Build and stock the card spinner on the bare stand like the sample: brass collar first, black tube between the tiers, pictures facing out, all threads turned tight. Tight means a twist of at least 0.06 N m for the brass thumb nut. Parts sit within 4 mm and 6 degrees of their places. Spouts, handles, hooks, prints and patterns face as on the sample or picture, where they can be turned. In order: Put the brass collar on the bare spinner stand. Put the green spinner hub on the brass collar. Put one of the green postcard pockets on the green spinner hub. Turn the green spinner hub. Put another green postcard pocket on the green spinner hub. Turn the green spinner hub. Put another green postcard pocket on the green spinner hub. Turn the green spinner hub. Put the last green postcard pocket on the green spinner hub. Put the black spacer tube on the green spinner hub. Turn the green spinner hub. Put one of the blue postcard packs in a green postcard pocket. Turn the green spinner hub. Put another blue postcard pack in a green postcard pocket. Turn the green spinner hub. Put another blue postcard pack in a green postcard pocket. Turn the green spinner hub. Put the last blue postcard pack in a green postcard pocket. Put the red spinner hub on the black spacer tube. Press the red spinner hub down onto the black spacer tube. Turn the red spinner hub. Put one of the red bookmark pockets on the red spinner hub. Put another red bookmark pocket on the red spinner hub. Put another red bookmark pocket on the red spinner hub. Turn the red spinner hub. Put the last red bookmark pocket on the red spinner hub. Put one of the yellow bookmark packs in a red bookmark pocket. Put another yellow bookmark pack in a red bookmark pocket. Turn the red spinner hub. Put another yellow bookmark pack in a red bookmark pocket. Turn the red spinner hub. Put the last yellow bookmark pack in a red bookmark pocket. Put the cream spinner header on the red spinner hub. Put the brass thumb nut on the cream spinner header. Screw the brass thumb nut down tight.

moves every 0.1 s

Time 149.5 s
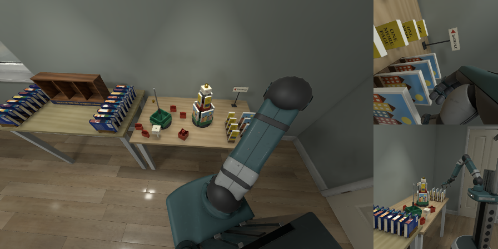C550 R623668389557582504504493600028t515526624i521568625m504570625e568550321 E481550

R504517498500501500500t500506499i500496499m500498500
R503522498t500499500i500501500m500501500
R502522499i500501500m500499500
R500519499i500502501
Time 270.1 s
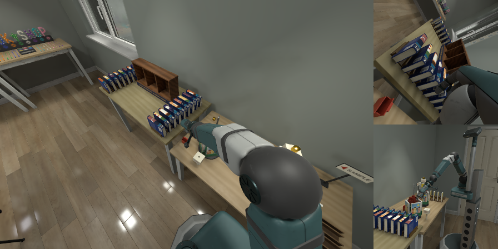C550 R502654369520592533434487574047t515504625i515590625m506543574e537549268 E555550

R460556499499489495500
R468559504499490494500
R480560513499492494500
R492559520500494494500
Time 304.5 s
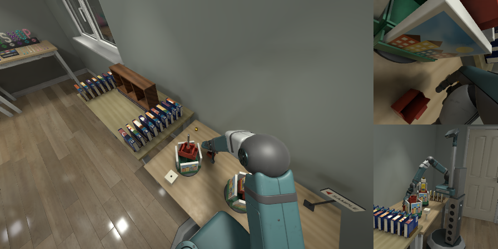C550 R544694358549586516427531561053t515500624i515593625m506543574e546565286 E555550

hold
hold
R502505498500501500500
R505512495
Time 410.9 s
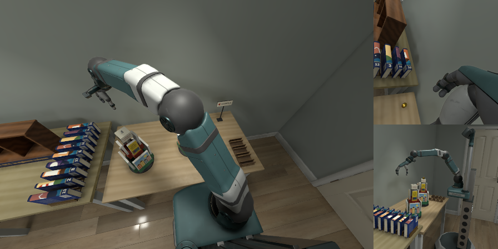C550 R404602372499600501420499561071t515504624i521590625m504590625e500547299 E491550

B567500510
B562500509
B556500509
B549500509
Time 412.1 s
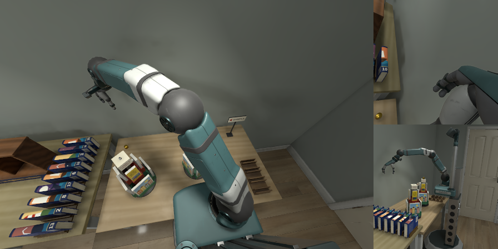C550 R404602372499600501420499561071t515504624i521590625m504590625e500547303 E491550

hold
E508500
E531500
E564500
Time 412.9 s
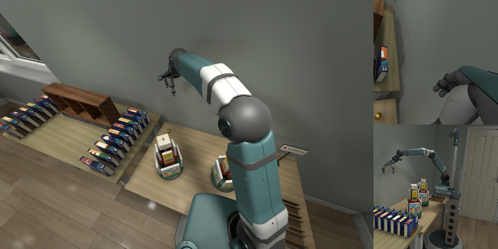C550 R490602404500600501464499593071t515504624i521590625m504590625e536547295 E522550

E592500
E556500
hold
hold
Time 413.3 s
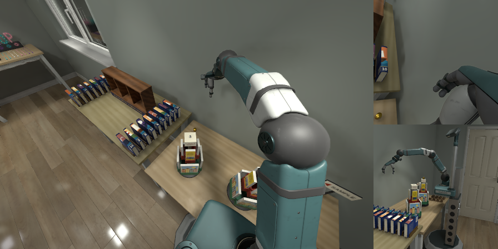C550 R533602401500600501488499599071t515504624i521590625m504590625e550547285 E537550

hold
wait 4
Rt500498500i499503500m501493499
Rt500493500i497508500m501477490
Rt500488499i495513499m501459469
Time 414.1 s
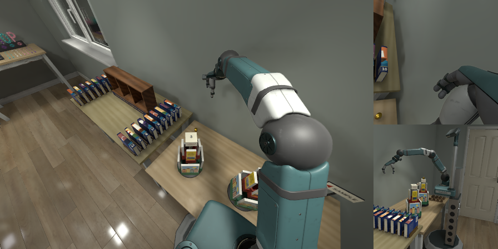C550 R534602401500600501489499599070t515501624i520594626m504579622e550547284 E537550

Rt501487499i496512498m502464455
Rt501491499m501481467
Ri498503499
Ri499501500m500499494
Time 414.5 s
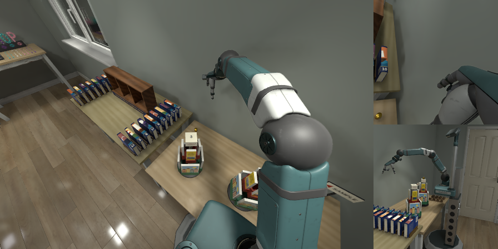C550 R534602401500600501489499599071t515488623i516606624m506544579e550547284 E537550

Rm500500495
R500502501t500506501i500488502
R499512504t500511501
R497525509t500514501i500487501
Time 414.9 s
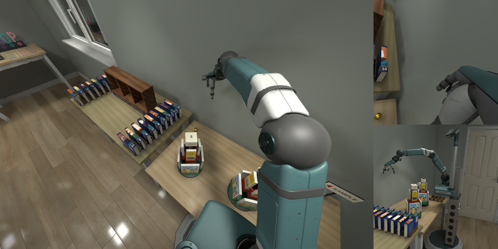C550 R534604402500600501489499599060t516494624i515596626m506544574e550548285 E537550

R495541515t500512500i500489500
R494552519500499500500t500512500i500489500
R494560519t500512500i500489500
R494562518t500512500i500489500
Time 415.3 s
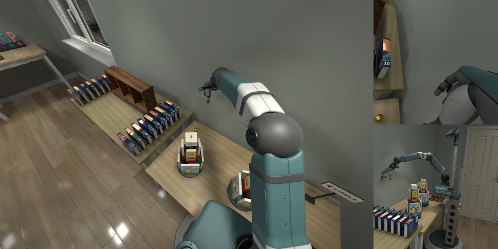C550 R531624409500600501488500599038t516510625i515582626m506544574e549556294 E537550

R494563516t500510500i500496500
R494564515500500500500t500502500i500495500
R495565513t500502500
R496565511500499500500t500500499
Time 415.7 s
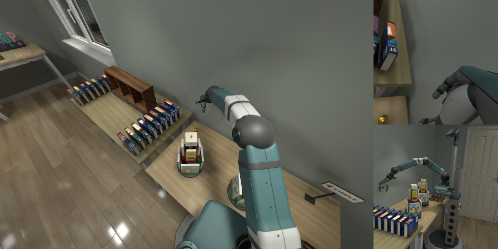C550 R529651415500600500487500599027t515517625i515575626m506544574e547570304 E537550

R496564509t500507499i500492499m500500498
R496564508t500502500i500497500m501500500
R497565506i500501500m500500501
R498563504m500500501
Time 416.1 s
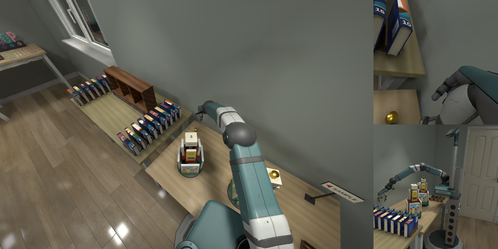C550 R527679419500600500487500599022t516521624i516571626m506543574e545587312 E537550

R499556501
R499546500
R500532499
R500521499
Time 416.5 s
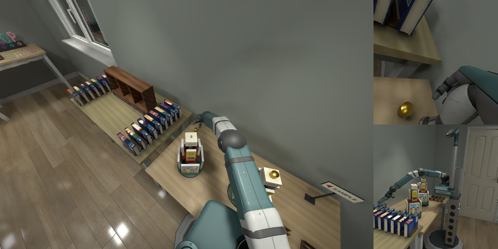C550 R527699419500600500487500599023t515520624i516573626m506543574e545600316 E537550

R500509500
hold
hold
hold
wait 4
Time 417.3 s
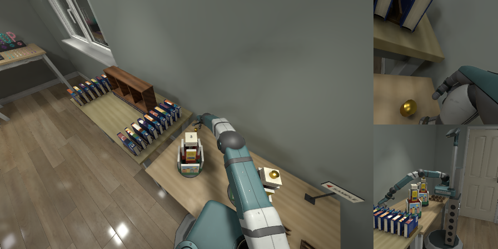C550 R527701419500600500487500599023t515520624i516573626m506543574e544602316 E537550

R494507498500499500500
R488514497500498500500
R486519498500498500500
R489520499
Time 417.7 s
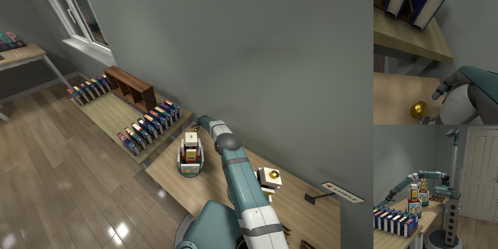C550 R522707418500600500484500599023t515520624i516573626m506543574e543606316 E537550

R495519499500499500500
R498516499
R500509499
hold
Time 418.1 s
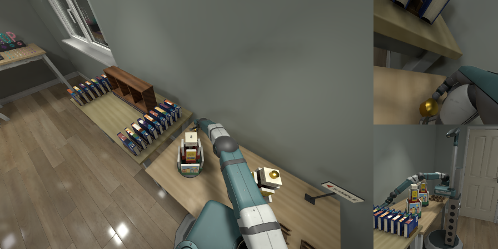C550 R521712418500600500484500599023t515520624i516573626m506543574e542612317 E537550

hold
R500500500
hold
Rt500505500i500495500
hold
Rt500505500i500495500
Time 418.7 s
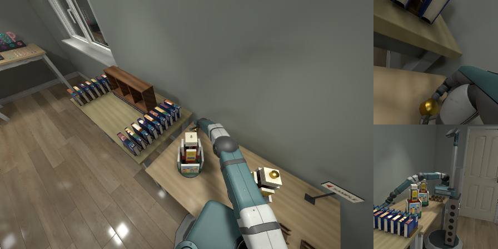C550 R521712418500600500484500599018t516524624i516570626m506543574e542612317 E537550

Rt500504500i500494500
Rt500504500i500494500
Rt500504500i500494500
Rt500502499i500497499
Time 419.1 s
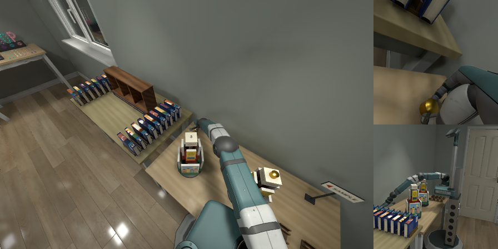C550 R521712418500600500484500599012t516527625i515565626m506543574e542612317 E537550

Rt500506498i501493497m500500498
Rt500511497i501489496m500500497
Rt500512497m500500497
R500498500m500500497
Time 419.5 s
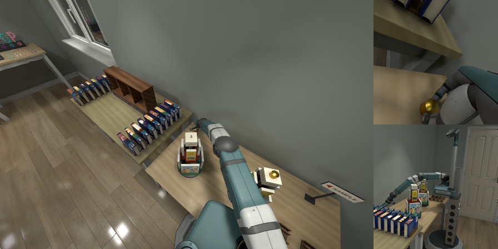C550 R521712418500600500484500599011t515527624i515564625m506544572e542612317 E537550

R500493500t501511497m500500497
R500484498m500500497
R497469491500499500500m500500497
R493456482
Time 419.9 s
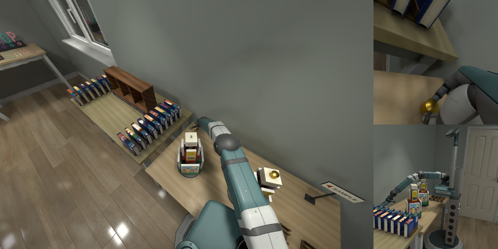C550 R521706416500600500483500599011t515528624i515564625m506544568e542604316 E537550

R490446473500498500500i502489497m500500497
R489442468499497500500
R489439468499497500500m500500497
R491438469499498500500
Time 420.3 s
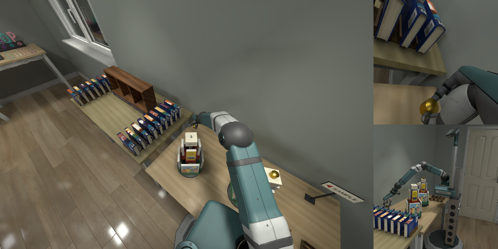C550 R517683405500600500480500598011t515528624i516564625m507544565e541577308 E537550

R491437470499498500500
R491438471499498500500m500501499
R492437470499497500500
R493437469
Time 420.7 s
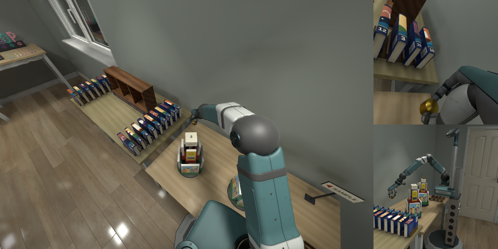C550 R514657392500600500477500597011t515528624i516564625m507545563e542556293 E537550

R493438467499497500500
R492440465499497500500
R492442462499497500500
R493445458500497500500
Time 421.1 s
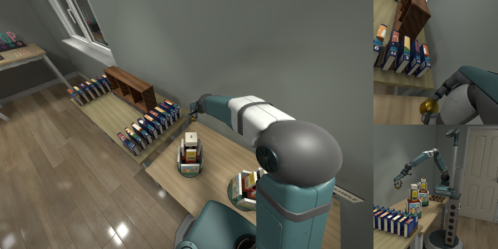C550 R512632378500600500473500596011t515528624i516564625m507545563e544541274 E537550

R493450453500496500500
R493456448499495500500
R493467444499495500500
R493478443499495500500
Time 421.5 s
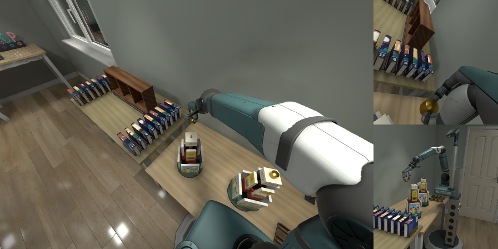C550 R509615357500600501467499595011t515528624i516564625m507545563e549532252 E537550

R495493452499495500500
R496506464
R497514479499498500500
R498514490
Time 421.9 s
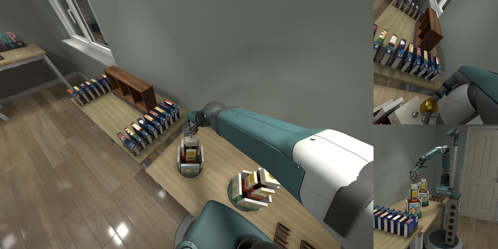C550 R508615341500600501463499593011t515528624i516564625m507545563e553530240 E537550

R499509497
R499503499499500500500
hold
hold
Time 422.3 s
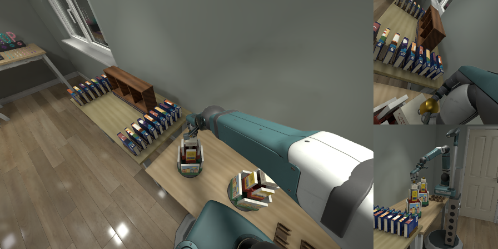C550 R508618340500600500463500593011t515528624i516564625m507545563e553530240 E537550

R501501498504500502500
R501502497509500504500
R502501495512500505500
R502501494514500505500
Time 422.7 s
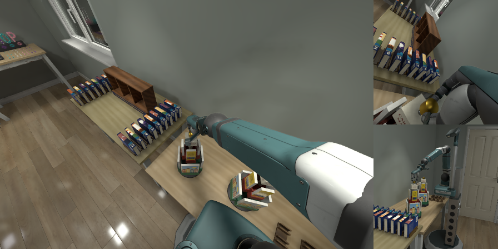C550 R508618340496599510463489592011t515528624i516564625m507545563e554530236 E537550

R502502494514500506500
R501503494513500506500
R501503496510500504500
R501502497508500503500
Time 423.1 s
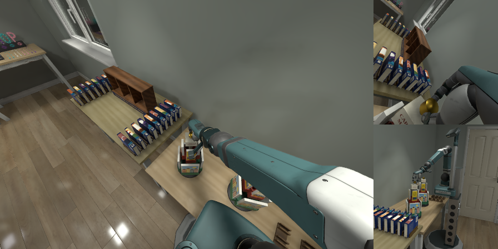C550 R508619338488595528465469588011t515528624i516564625m507545563e556530231 E537550

R501503499
R500504499
R500504501
R499502502
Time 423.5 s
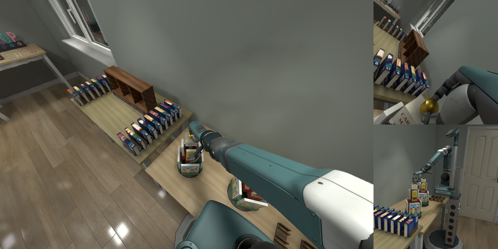C550 R508621338487594532465466587011t515528624i516564625m507545563e556530232 E537550

R499501502
R499501503
R499501503496500499500
R499500503493500497500
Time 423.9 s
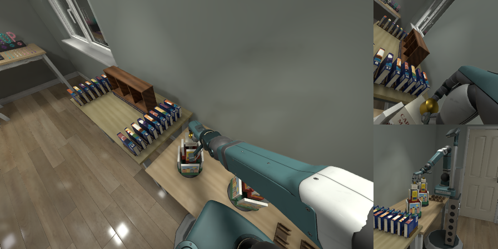C550 R508621339487595530465468588011t515528624i516564625m507545563e556530233 E537550

R499499503490500496500
R499499503489500496500
R499499503488500495500
R499499503488500495500
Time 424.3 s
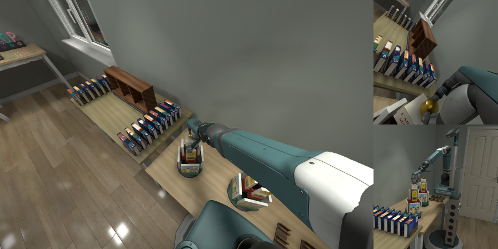C550 R508621340493599515463484592011t515528624i516564625m507545563e554530236 E537550

R499499503488500496500
R499500503490500496500
R499501501494499497500
R499501500497499498500
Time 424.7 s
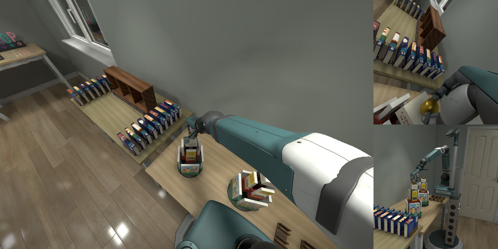C550 R508621340499600501463499593011t515528624i515564625m507545563e552530241 E537550

hold
hold
Rt501508498i501493498m500500501
Rt500499500i500501500m500500502
Rt500495500i501505500m500500503
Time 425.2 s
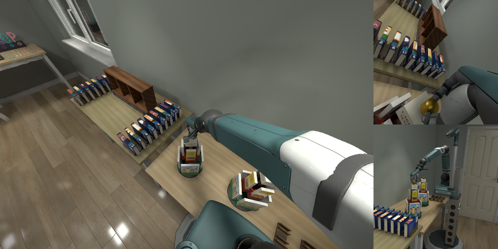C550 R508621340500600500462500593012t515528624i515565625m507545564e552530242 E537550

Rt496496500i504503500
Rt490500500i510500500m500500502
Rt485505500i513495500m500500502
Rt487507500i512493500
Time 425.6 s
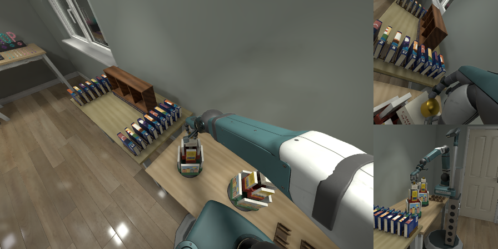C550 R508622340500600500462500593015t505526624i526566625m507545567e552530242 E537550

Rt494508500i506493500m500500502
Rt502509500i499492499
Rt507510499i494490498
Rt509506500
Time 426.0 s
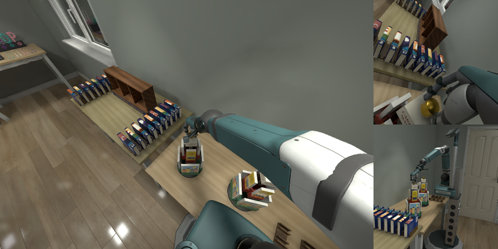C550 R508622340500600500462500593002t501535624i530558625m507545569e552530242 E537550

hold
Ri496494498m500500501
Rt507505499i495494497
Rt508505498i495494497
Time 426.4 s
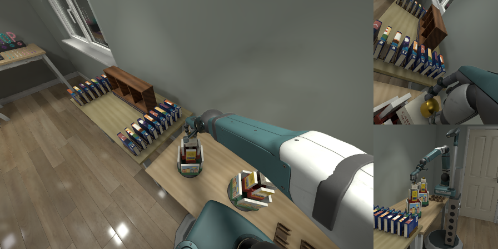C550 R507622340500600500462500593004t503533624i528560626m506545569e552530242 E537550

Rt508505498i495494497
Rt508506498i495494497
Rt508507498
Ri496493498
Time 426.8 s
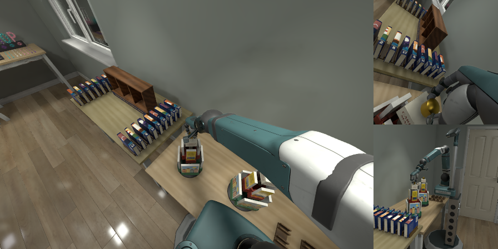C550 R507622340500600500462500593009t507530624i523562625m506545569e552530242 E537550

Rt502500500i499500500
Rt500498500i501502500
Rt498496500i502504500
Rt497497500i502502500
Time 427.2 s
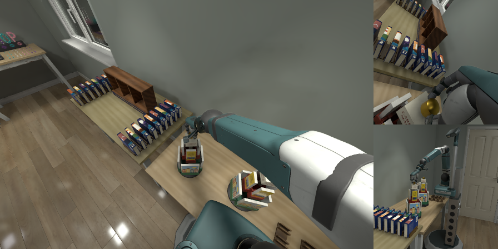C550 R508622340500600500462500593013t508527624i523565625m506545569e552530242 E537550

Rt495500500i504500500
Rt493504500i507497500
Rt493506500i508495500
Rt496506500i504494500
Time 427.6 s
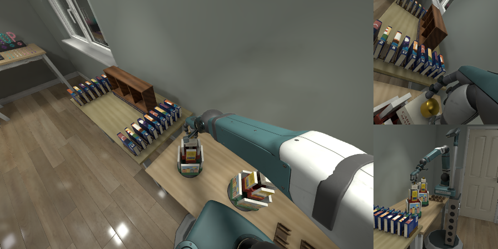C550 R508622340500600500462500593010t500529624i531564626m506545569e552530242 E537550

Rt501507500i499493499
Rt506509499i495491498
Rt508509499i494491497
Rt508505500i495493498
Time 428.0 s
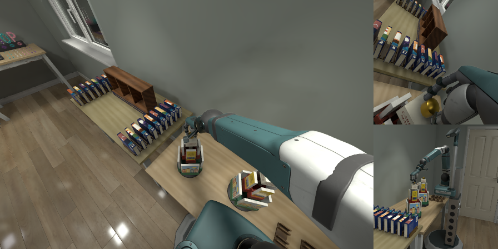C550 R508622340500600500462500593001t501535624i530558625m506545569e552530242 E537550

hold
Ri496493498
Ri496493498
hold
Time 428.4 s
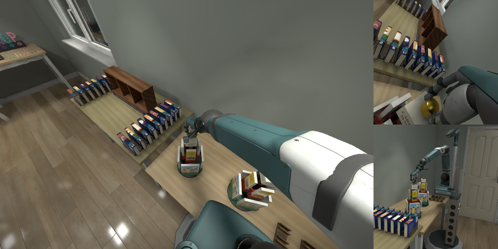C550 R507622340500600500462500593004t502533624i528559626m506545569e552530242 E537550

hold
Rt506506499i497493497
hold
hold
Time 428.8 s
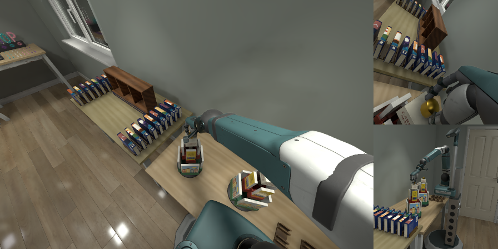C550 R507622340500600500462500593005t503533624i528560625m506545569e552530242 E537550

Rt504507499i498493498
Rt500502499i501498499
Rt496498500i503502500
Rt497497500i502503500
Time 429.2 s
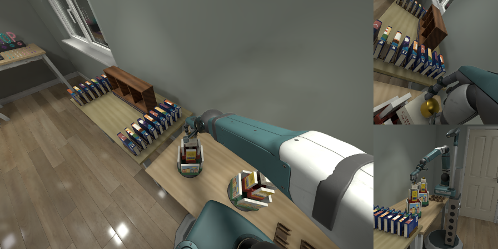C550 R508622340500600500462500593005t501532624i529560625m506545569e552530242 E537550

Rt502495500i498505500
Rt509493500i492507500
Rt513494500i487506500
Rt499500500i501500500
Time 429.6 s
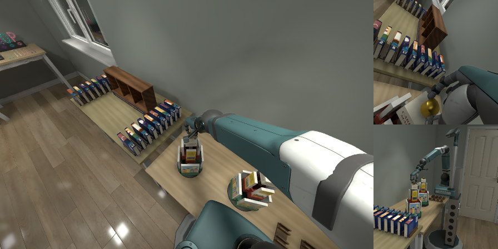C550 R508622340500600500462500593016t509525624i522568625m506545569e552530242 E537550

Rt500501500i499500500m500500502
Rt506499500i496502500m500499505
hold
Rt506495500i496505500
